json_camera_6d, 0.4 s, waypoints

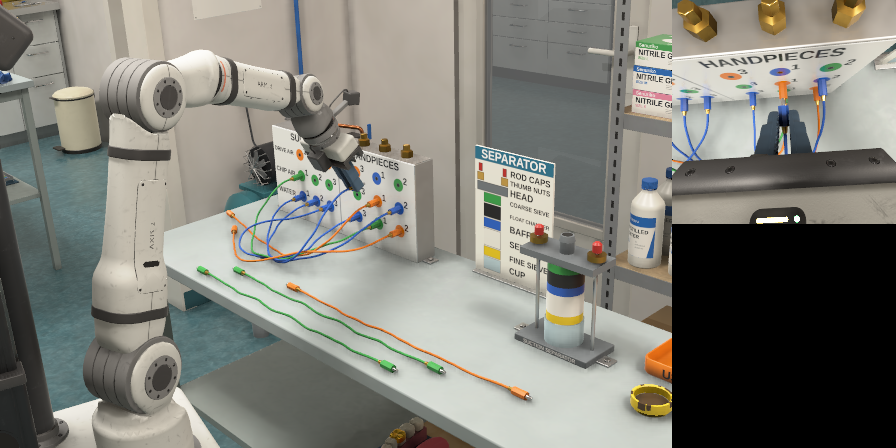R 32 -78 1713, 43 65 62, 65 25 -72, 11. Base. Camera 722, -6 -93 -37
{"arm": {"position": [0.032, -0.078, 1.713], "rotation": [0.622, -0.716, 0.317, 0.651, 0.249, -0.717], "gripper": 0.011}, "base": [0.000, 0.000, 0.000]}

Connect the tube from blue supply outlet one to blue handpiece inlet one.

{"arm": {"position": [0.058, -0.088, 1.732], "rotation": [0.619, -0.720, 0.314, 0.651, 0.247, -0.718], "gripper": 0.000}, "base": [0.000, 0.000, 0.000]}
